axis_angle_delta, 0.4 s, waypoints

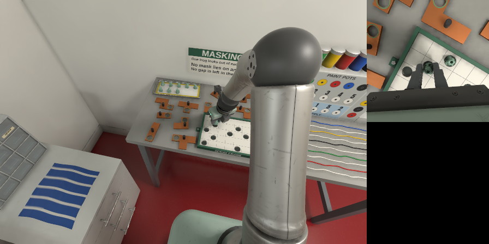R 546 128 46, 20 14 -97, 57 -82 0, 21. Camera 6 166 704, 60 13 -79, 22 -98 0

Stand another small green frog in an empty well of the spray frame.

position: 0.2 0.1 -1.5; rotation: -0.61 0.02 -0.79 0.3; gripper: 1.6
